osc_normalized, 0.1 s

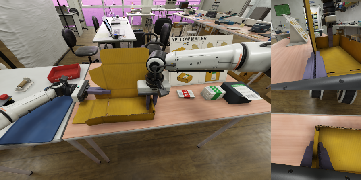R 454 -76 823, 1 -2 -100, -2 100 -2, 15. L 532 146 864, 6 -99 -10, -100 -6 2, 2. Base. Head 0 44. Camera 152 0 1241, 72 0 -70, 0 -100 0

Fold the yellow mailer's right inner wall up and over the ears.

[0.007, 0.003, 0.000, 0.000, 0.000, 0.000, 0.78, 0.000, 0.000, 0.000, 0.000, 0.000, 0.000, 1.00, 0.000, 0.000, 0.000, 0.000, 0.000]
